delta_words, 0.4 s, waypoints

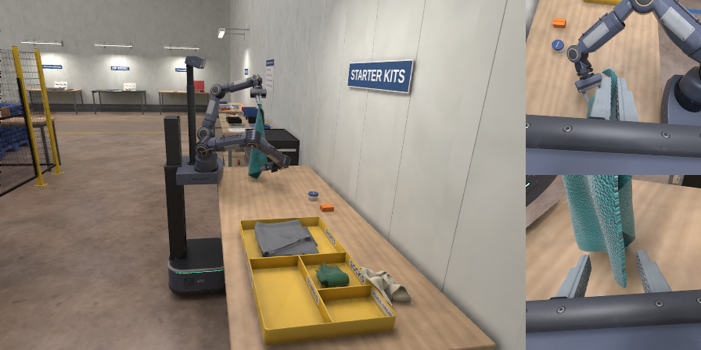R 35 654 2235, -54 42 73, 80 0 60, 54. L -18 209 2301, 11 67 -73, -99 0 -16, 6. Base. Camera 1594, 1 30 95, 100 -2 0

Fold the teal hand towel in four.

R down 1 close 14 L right 0 open 1 B500500500
